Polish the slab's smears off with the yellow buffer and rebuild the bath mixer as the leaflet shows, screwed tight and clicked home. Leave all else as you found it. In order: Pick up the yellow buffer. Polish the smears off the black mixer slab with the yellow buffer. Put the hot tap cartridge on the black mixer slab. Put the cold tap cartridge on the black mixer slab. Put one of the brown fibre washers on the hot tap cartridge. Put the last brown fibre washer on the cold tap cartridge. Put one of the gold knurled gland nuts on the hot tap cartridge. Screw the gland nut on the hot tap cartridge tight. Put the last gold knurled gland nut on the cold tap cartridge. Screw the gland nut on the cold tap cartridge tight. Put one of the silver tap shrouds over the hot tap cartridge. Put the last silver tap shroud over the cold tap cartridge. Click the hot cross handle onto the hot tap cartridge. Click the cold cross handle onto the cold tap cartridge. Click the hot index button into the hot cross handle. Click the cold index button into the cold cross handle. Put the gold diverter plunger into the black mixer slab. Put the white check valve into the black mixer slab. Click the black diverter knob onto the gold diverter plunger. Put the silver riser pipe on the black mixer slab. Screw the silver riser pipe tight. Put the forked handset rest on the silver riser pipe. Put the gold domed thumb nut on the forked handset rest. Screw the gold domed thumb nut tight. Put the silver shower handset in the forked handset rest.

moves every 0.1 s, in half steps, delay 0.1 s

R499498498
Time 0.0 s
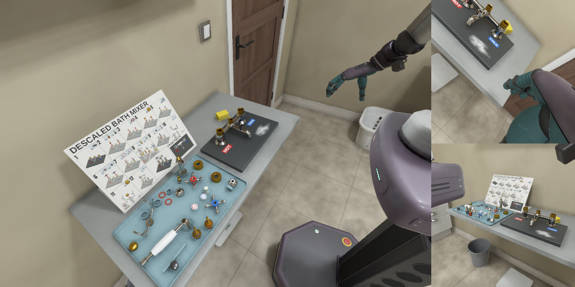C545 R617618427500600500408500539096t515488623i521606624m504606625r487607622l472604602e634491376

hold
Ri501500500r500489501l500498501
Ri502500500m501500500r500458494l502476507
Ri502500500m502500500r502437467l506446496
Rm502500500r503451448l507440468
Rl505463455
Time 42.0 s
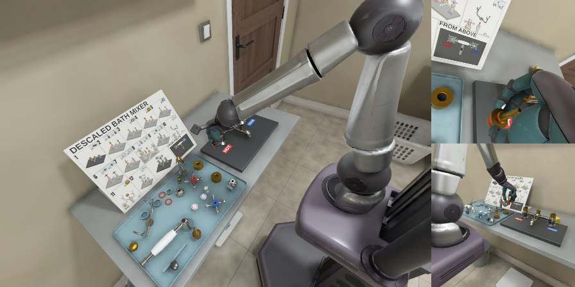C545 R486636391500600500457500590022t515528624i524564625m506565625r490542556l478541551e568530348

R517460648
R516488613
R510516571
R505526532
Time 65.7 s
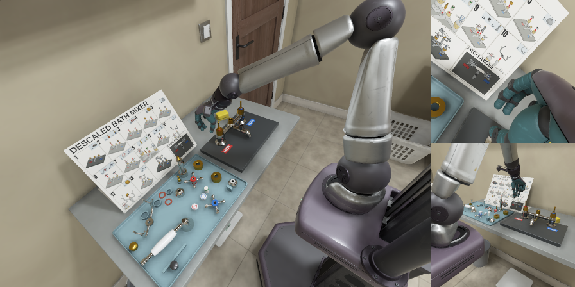C545 R476630397500600500416500555023t515528624i523566625m506565625r490540566l479539559e580537372

R413518367499510502500
R413520367499508502500e404516476
R413520367500506500500e401526484
R412522369500506500500e397534483
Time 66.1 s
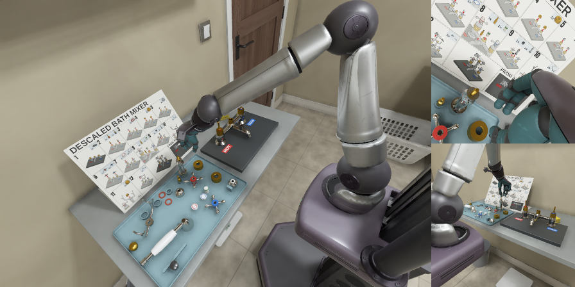C545 R461633375500600500420500560023t515528624i523566625m506565625r490540566l479539559e564537365

R412522369502506501500e394538476
R414526370500506503500e392544469
R425538381499506502500e396548468
R438554401500506500500e403552468
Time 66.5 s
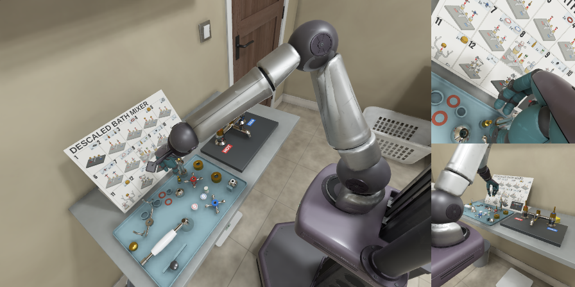C545 R446637353500600500422500562023t515528624i523566625m506565625r490540566l479539559e546543362

R462566438
R482568468
R497548490
R501526498
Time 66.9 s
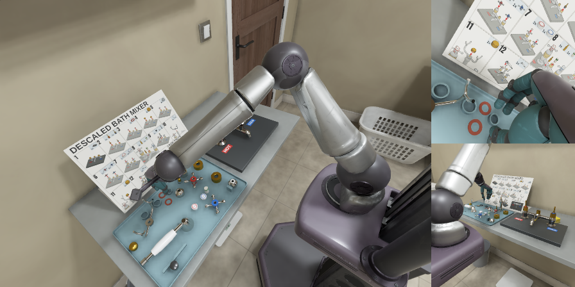C545 R439648342501600500423500564023t515528624i523566625m506565625r490540566l479539559e533551358

hold
R503500500
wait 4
R505498504
hold
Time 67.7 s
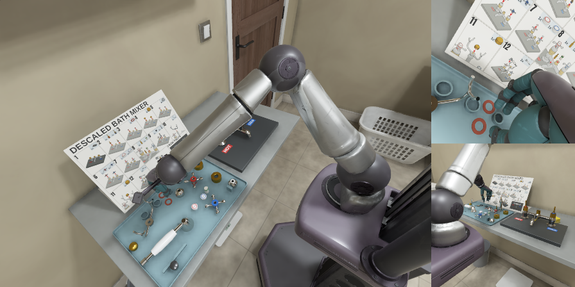C545 R439650342500600500423500564023t515528624i523566625m506565625r490540566l479539559e531552357

hold
hold
hold
R504524501499508502500
R504552501499514502500
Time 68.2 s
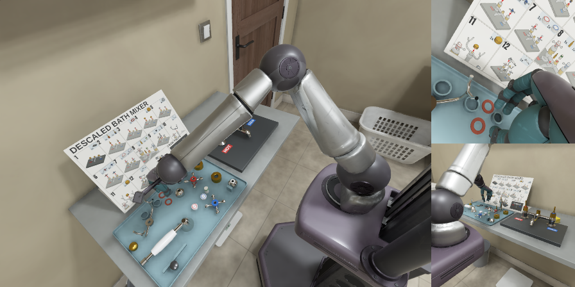C545 R439650343500600500423500564023t515528624i523566625m506565625r490540566l479539559e531552357

R504574498500516500500
R503576500e459538494
R503562500e467534500
R503544502
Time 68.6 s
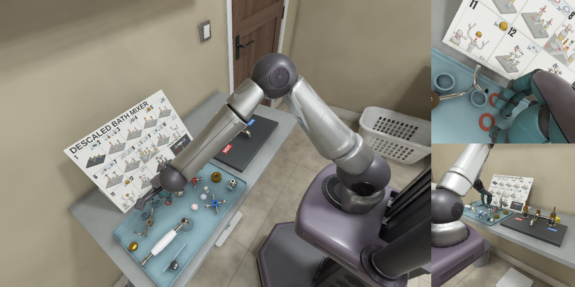C545 R439660342500600500428500570023t515528624i523566625m506565625r490540566l479539559e526556356

R503524500
hold
hold
R503500500t501500500
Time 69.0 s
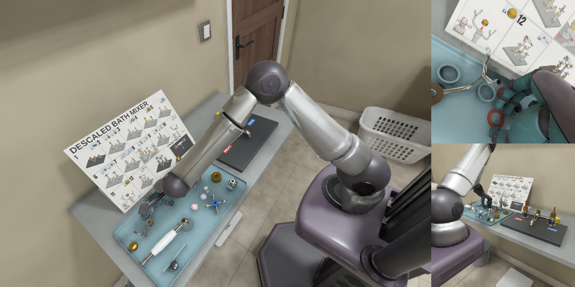C545 R439666342500600500429500570023t514528624i523566625m506565625r490540566l479539559e523559356

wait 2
Rt501504500i500495500m500496500
hold
Rt500504500i500495500m500495500
Rt500504500i500495500m500495500
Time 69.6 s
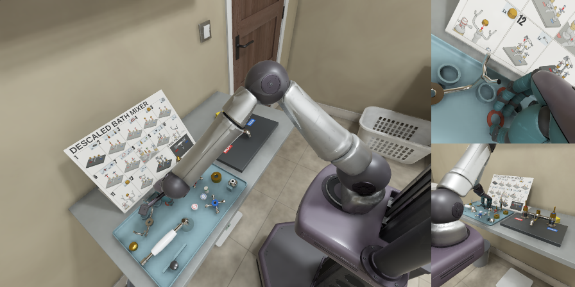C545 R439666342500600500429500570017t515530624i524562625m506562625r490540566l479539559e523559356

Rt500504500i500495500m501500500
Rt500504500i500495500
Rt500499500i500494500m500502500
Ri500494500
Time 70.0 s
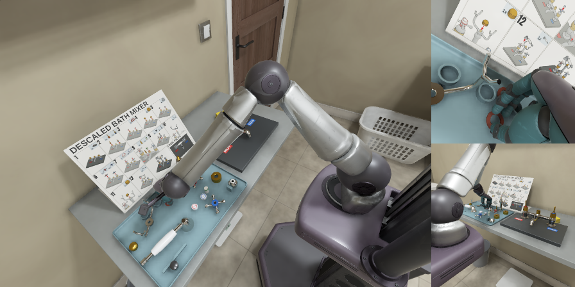C545 R439666342500600500429500570011t515533625i524557626m507561625r490540566l479539559e523559356

Rt501505499i499498499m500498499
Rt501510497i499499498m500496498r500500497l500500498
R503498500t501510498i499499498m500496499
R503494502r500500497l501500497
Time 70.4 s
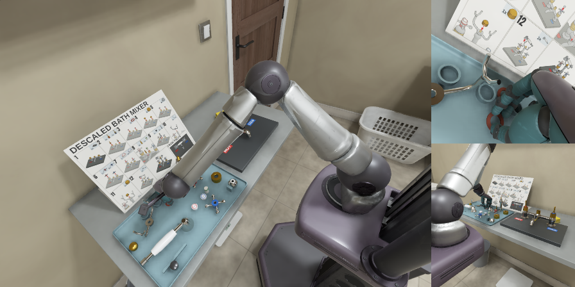C545 R439666342500600500429500570011t514532624i524556625m507560625r490540564l479539558e523559356

R503486502r500500497
R503476500r500500497l501501498
R503456500r500500497l500500498
R504432501
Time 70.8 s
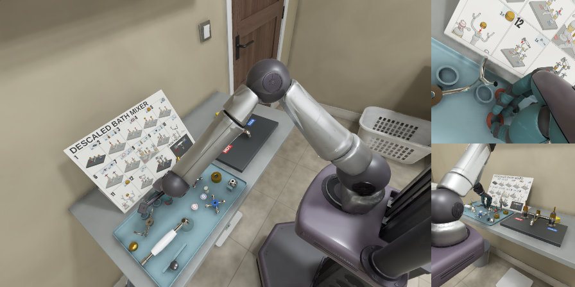C545 R439664342500600500429500570011t514533625i524556625m507561625r490540561l479540555e524558356

R514410518r500501498l500500498
R531396545e570444521
R552398576e591438530
R568412601r499501499l500501499e603438534
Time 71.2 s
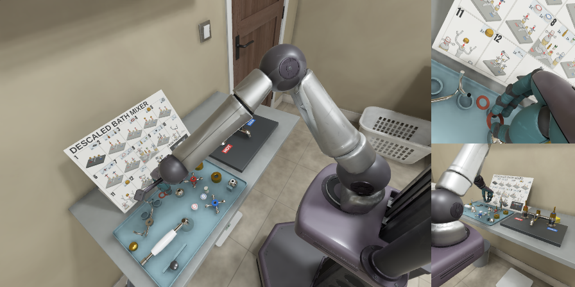C545 R442649347500600500429500570011t514533625i524556625m507561625r491541559l479540553e531551357

R579426614e609444529
R584434621e610448522
R586438625e609454513
R587444626e605460508
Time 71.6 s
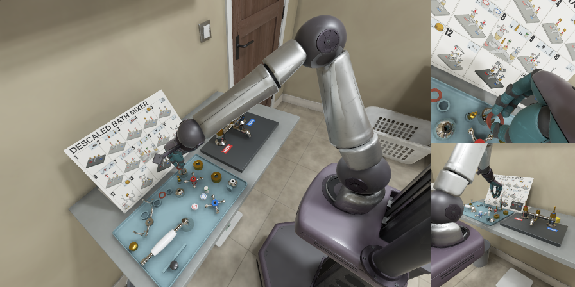C545 R455637366500600500429500570011t514533625i524556625m507561625r490541558l478541552e550541362

R586450627e598470505
R588456629e590476504
R589462630e583482504
R591468631500502500500e577488509
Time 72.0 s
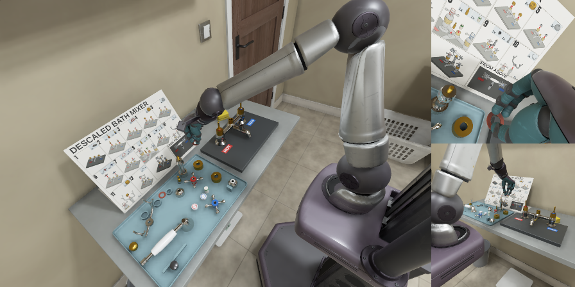C545 R469628387500600500429500570011t514533625i524556625m507561625r490541558l478541552e567535363

R591474631e570496514
R588476631e567502521
R575492612
R552518576
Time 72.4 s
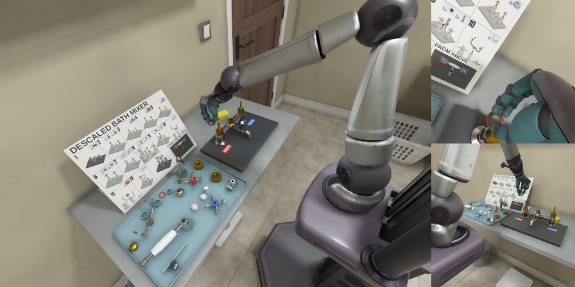C545 R484624410500600500429500571011t514533625i524556625m507561625r490541558l478541552e579534365

R531532539
R513526515
hold
hold
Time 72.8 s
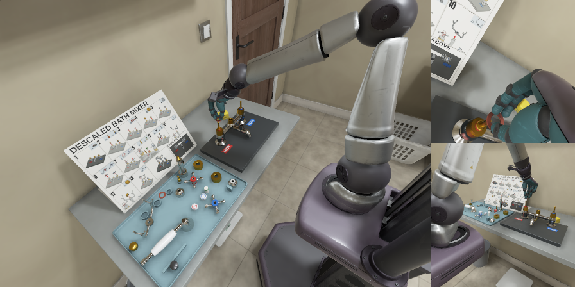C545 R488628417500600500429500570011t514533625i524556625m507561625r490541558l478541552e583535369

hold
R503510500
R502520501
R502528501
R500528500
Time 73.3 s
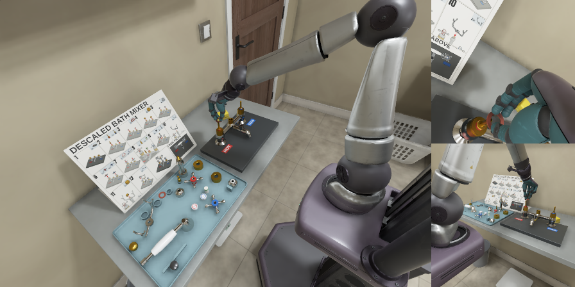C545 R489630417500600500429500571011t514533625i524556625m507561625r490542558l478541552e582535369

R501532498
R501536498
R503538500
R503536500
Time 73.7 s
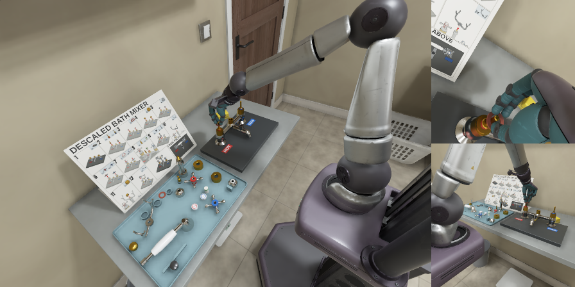C545 R488635417500600500429500571011t514533625i524556625m507561625r490541558l478541552e579536371

R503530500
R501524498
hold
Rt501507498i500497499m500498499r500501499
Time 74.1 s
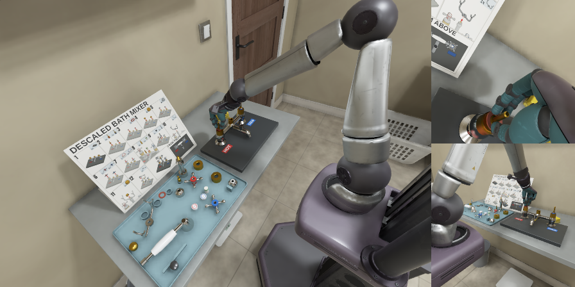C545 R489641417500600500429500571007t514535624i523554625m506559625r490542558l478541552e576537372

Rt502507498i500498500
hold
hold
R502500501t501503499
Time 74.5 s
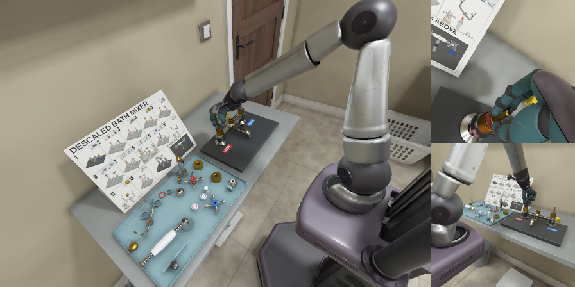C545 R489641417500600500429500571005t514535624i524553625m506557624r490542557l478541552e576537372

R502498501t500499500i500500499
Rt500498500i500503500m500502500
Rt500496500i500505500m500505500
Rt500494500i500509500r500500502l500500502
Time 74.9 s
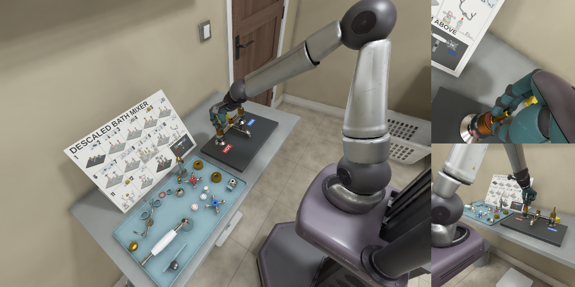C545 R488641417500600500429500571007t514534624i524554624m506557624r490542557l478541552e576537372

R501498498t501494500i500508500m500504501r500498503
Rt501498500m500503501r500498506l500498505
Ri500502501m500502501
Ri500501501r500500504l500500503
